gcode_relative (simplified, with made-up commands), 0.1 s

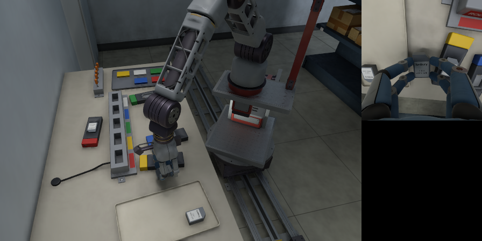R 878 -120 64, 0 0 -100, -69 -72 0, 30, tips 19 -23 146, 18 23 146, -18 23 146, -18 -23 146. Base. Camera 1335 142 744, -68 -31 -66, -42 91 0

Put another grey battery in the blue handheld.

G91 G1 X-26.2 Y-10.8 Z0.6 A0.2 B0.0 C-0.3 S15.0
